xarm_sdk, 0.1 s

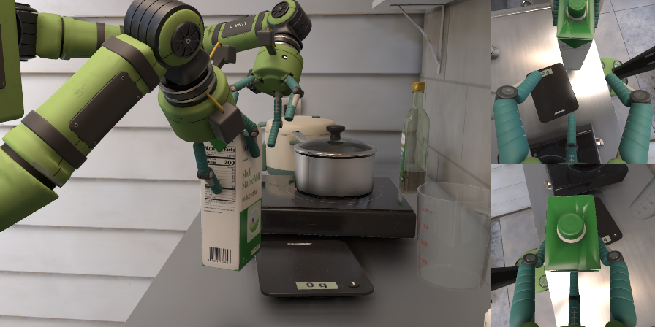R 508 -42 212, 17 67 -73, 93 13 34, 71. L 548 104 239, -17 -61 -77, -93 -15 33, 102. Camera 609 -720 348, -10 97 -20, 99 11 0
right.set_servo_cartesian([508.0, -42.2, 211.9, 155.1, -36.7, 113.5])
right.set_gripper_position(591)
left.set_servo_cartesian([547.6, 104.3, 238.5, 157.1, -33.3, -67.8])
left.set_gripper_position(850)

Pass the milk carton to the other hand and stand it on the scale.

right.set_servo_cartesian([513.7, -30.4, 215.9, 154.4, -37.1, 110.0])
right.set_gripper_position(509)
left.set_servo_cartesian([544.8, 121.2, 243.5, 157.1, -33.3, -66.2])
